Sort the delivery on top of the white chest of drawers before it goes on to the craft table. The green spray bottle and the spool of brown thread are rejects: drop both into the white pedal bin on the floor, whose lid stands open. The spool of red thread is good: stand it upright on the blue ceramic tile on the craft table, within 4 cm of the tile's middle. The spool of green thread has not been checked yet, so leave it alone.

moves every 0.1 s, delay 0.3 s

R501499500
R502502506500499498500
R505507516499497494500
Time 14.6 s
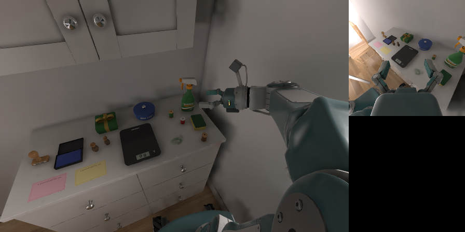C544 R523571344413531539544509590070 E488544

R508512527498495489500
R510516536497494486500
R511519540497493484500
R512519541497493483500
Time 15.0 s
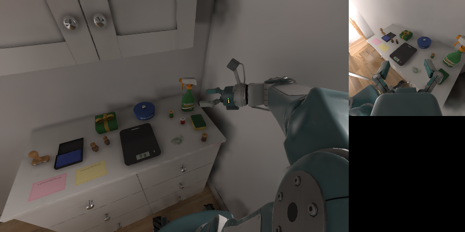C544 R524573349414537536541507591070 E488544

R512519541497493484500
R511519541497493484500
R510518541498493484500
R509517542498493484500
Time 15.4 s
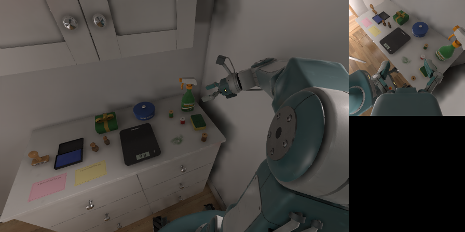C544 R529582367423559525532503595070 E488544

R506516543498494486500
R503513543498496489500
R498509542499497491500
R494506540499498494500
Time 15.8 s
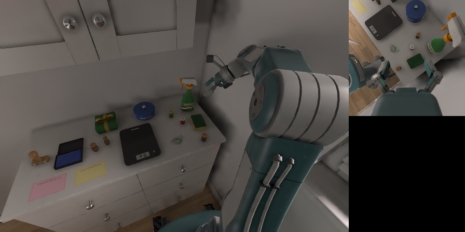C544 R533590385437576514522500598070 E488544

R490503538500499496500
R488501536
R486500536
R486500536
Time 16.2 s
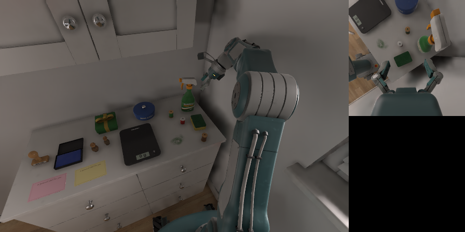C544 R531595404446583509518501598070 E488544

R487499532
R489498527
R492498518
hold
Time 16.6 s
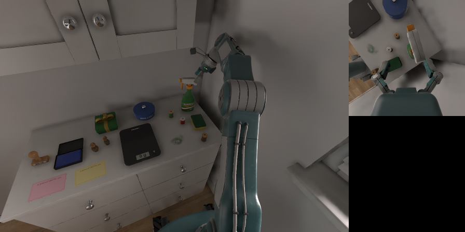C544 R525596420447584509517500598070 E488544

hold
hold
hold
hold
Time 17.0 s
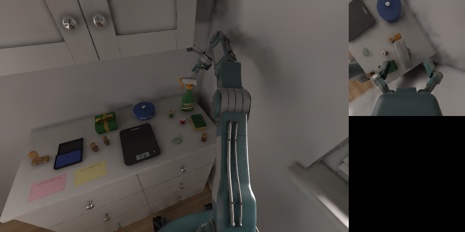C544 R522596426446584509517500598070 E488544

hold
R501497498
hold
R500497498
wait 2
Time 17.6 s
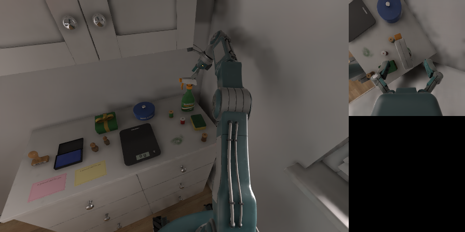C544 R523596426446584510518500598070 E488544

R497506498500497500500
R495513497500495500500
R493517497500494500500
R493516496500494500500
R493516496500495500500
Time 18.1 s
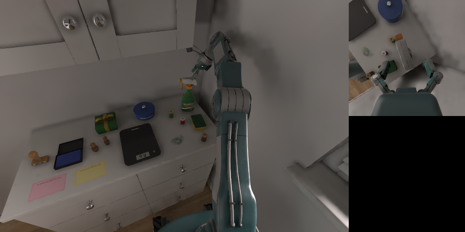C544 R522598425446584508515500599070 E488544

R494513497500496500500
R497507498500497500500
hold
hold
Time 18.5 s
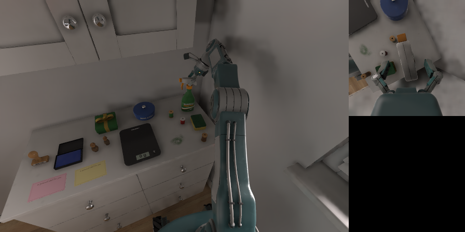C544 R519605424446584504507500600070 E488544

R500498499500500500460
R500498499500500500460
R500499499500500500460
R500498499500500500460
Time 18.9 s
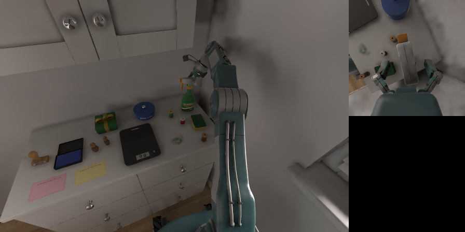C544 R518607424446584503505500600070 E488544

R500498499500500500460
R500498498500500500470
hold
hold
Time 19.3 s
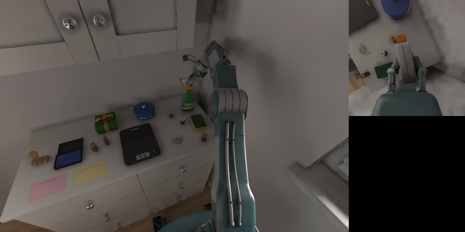C544 R518606424446584502505500600024 E488544

R500499499
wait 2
R504487499500503500500
R508475498500506500500
R513468489501506500500
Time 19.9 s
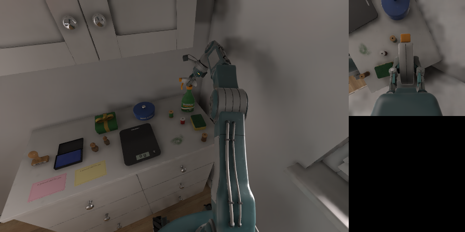C544 R518606424446584503505500600024 E488544

R516472478500505500500
R518479465
R518490458
R519495453500501499500
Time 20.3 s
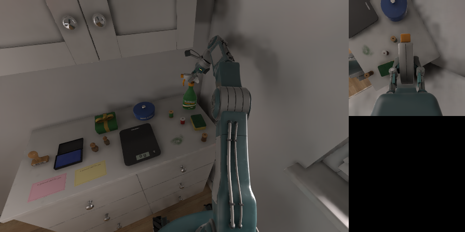C544 R521599423446584506511500599024 E488544

R519495454500503499500
R518493454500508499500
R518492454499513499500
R517492458499516499500
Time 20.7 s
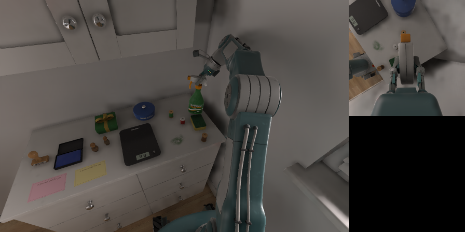C544 R529595406446584508515500599024 E488544

R515492464499518499500
R513492469499519499500
R511492472499519499500
R510492474499519499500
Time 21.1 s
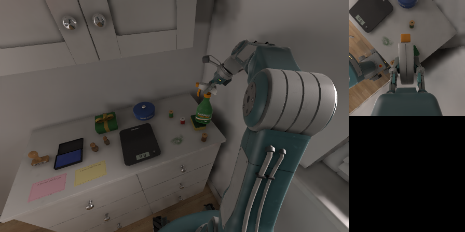C544 R537593388449584517532500595024 E488544

R510492474499519499500
R511492474499519498500
R511492474500519498500
R511492474500519499500
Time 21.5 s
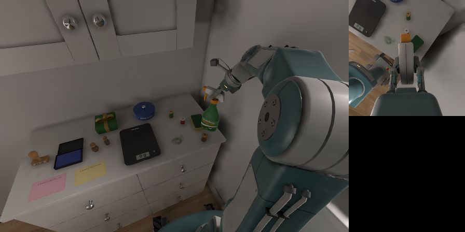C544 R542591376457585529558501582024 E488544

R510492475499518499500
R509494479499515499500
R506494484500511499500
R503496491500506500500
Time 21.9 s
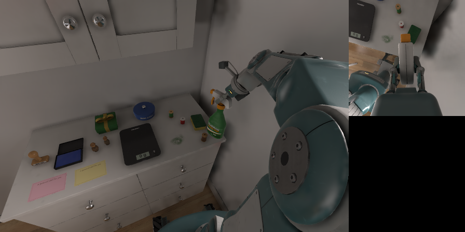C544 R546588365469586540579500562024 E488544

hold
hold
hold
R501497499
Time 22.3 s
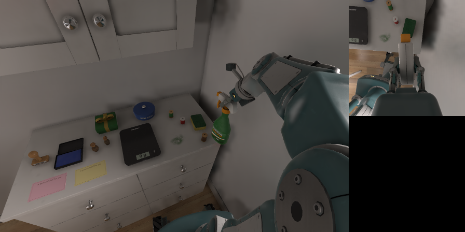C544 R549587358477587544588500547024 E488544

hold
R501497500
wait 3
E504500
E517500
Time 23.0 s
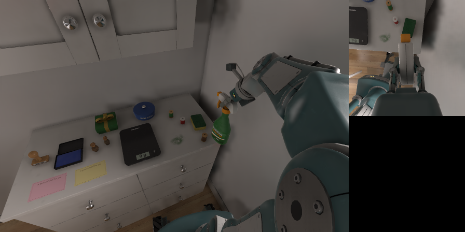C544 R549587358476587544588500547024 E488544

E538501
E562502
E586503
E608503
E629504
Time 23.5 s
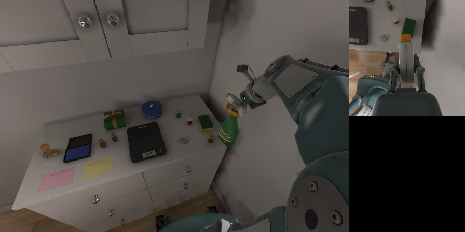C544 R561587353481587546592500539024 E493544

E646504
E661505
E672505
E679505
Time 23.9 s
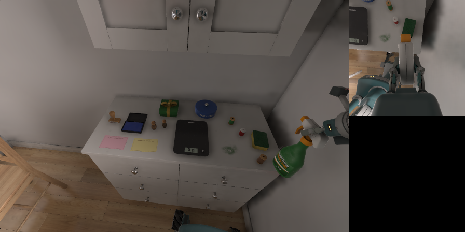C545 R611587312504587550600500492024 E521545

E682505
E680505
E675505
E666505
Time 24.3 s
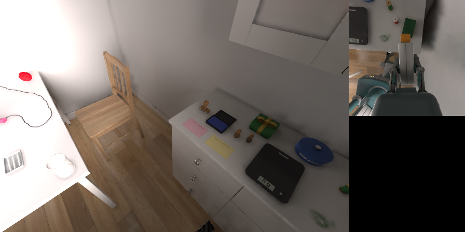C546 R637586215537587534568500426024 E563547

E652504
E636504
E616503
E595503
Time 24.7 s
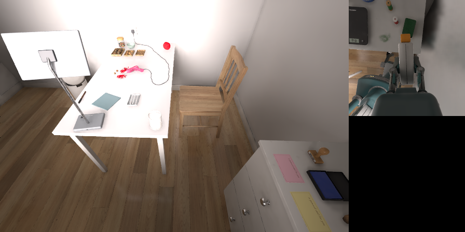C547 R589586125550587499499500400024 E607548

E571502
E545501
hold
hold
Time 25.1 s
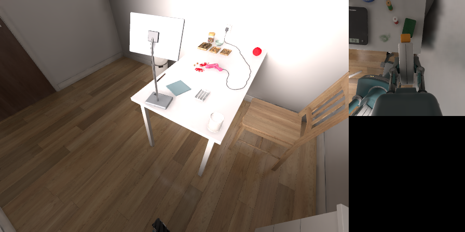C548 R528586095544587476451500413024 E635549

hold
hold
hold
hold
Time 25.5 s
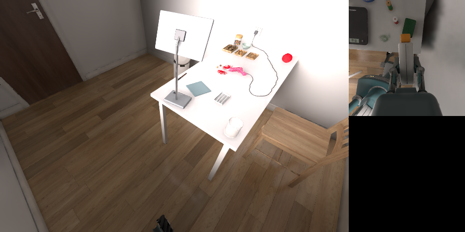C548 R512586093541587471442500419024 E642549

hold
E494500
E479501
E456501
E430502
E405502
E382502
E361503
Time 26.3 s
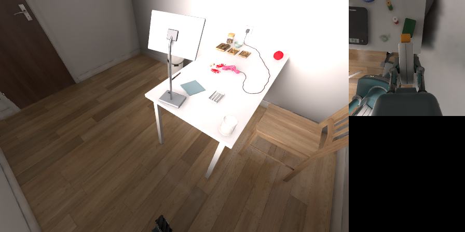C549 R522586094543587474448500415024 E638549

E345503
E332504
E325504
E323504
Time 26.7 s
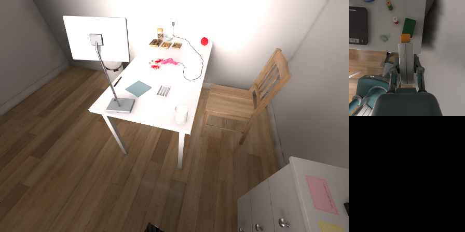C549 R581585119550587496492500400024 E611549

E324503
E332503
E344503
E360503
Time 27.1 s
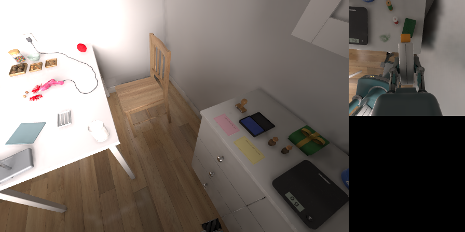C550 R635585204539587531562500421024 E568550

E379503
E403502
E430502
E457501
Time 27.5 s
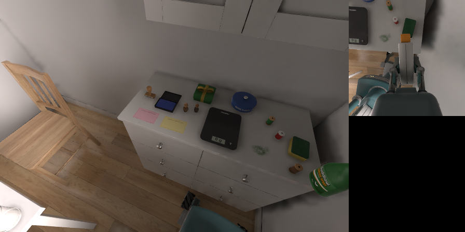C551 R620585298510587549598500479024 E528551

hold
hold
hold
hold
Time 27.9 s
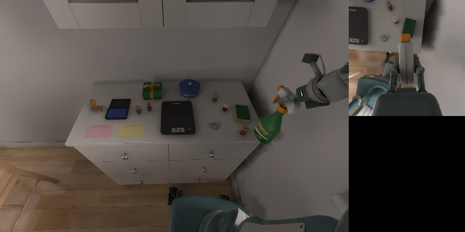C551 R589585336492587549599500515024 E507552

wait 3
B499500500
B495501500
B491502501
R500497498 B487503501
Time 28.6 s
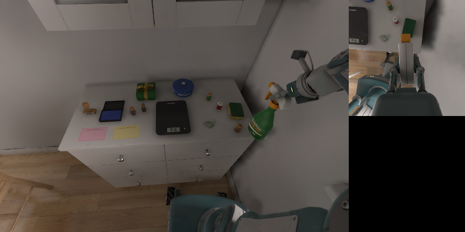C551 R586585339491587549598500518024 E506552

B484505501
B480506502
B476506502
B472506502
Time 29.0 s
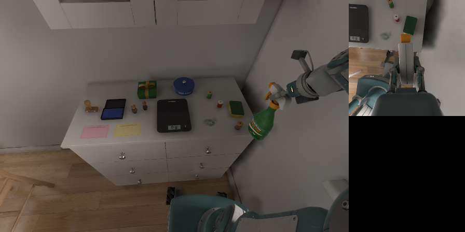C551 R586585339491587549598500518024 E506552

B468507502
B465509503
B462510503
B459510504
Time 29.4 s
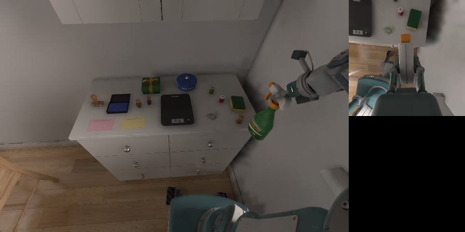C551 R586585339491587549598500518024 E506552

B456511504
B452511504
B449512504
B447513504
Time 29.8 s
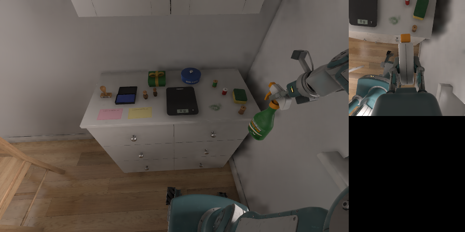C551 R586585339491587549598500518024 E506552

B444514504
B441514505
B439515505
B438516505
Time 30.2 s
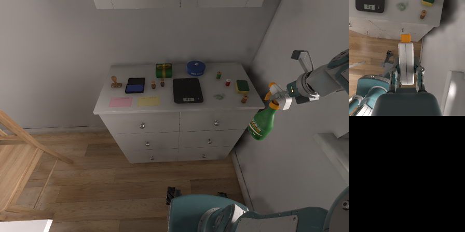C551 R586585339491587549598500518024 E506552

B435516505
B434516505
B432516506
B431517506
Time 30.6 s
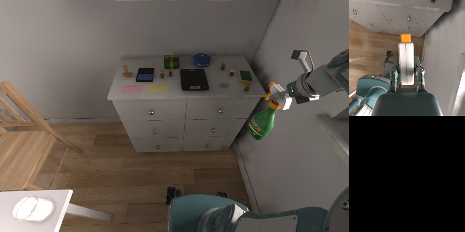C551 R586585339491587549598500518024 E506552

B429517506
B429518506
B428518506
B427518505
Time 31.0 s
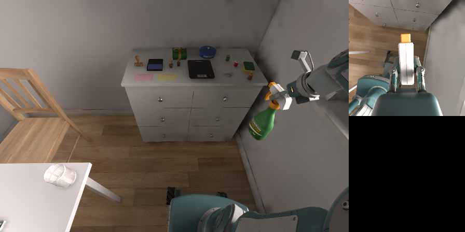C551 R586585339491587549598500518024 E506552

B425518506
B426518506
B426518506
B427517506
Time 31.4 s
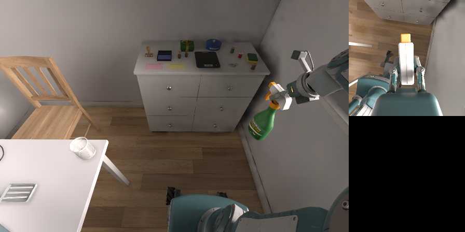C551 R586585339491587549598500518024 E506552

B426517506
B428518506
B429518506
B430518505
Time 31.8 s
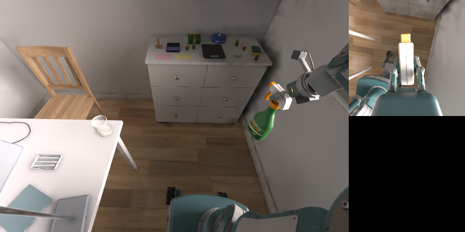C551 R586585339491587549598500518024 E506552

B431517505
B432516506
B434516506
B437515505
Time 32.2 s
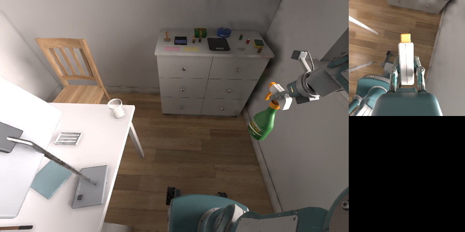C551 R586585339491587549598500518024 E506552

B438515505
B440515505
B443514504
B445513504
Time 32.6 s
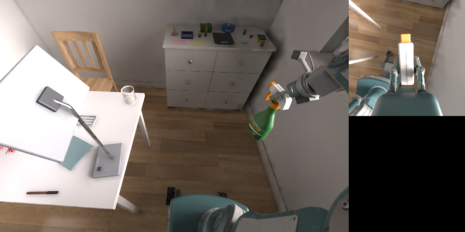C551 R586585339491587549598500518024 E506552

B447513504
B450512504
B453511504
B457511504
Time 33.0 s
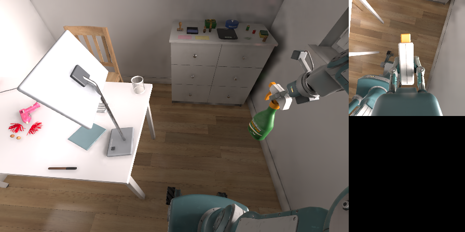C551 R586585339491587549598500518024 E506552

B460510503
B464509503
B467508503
B470508503
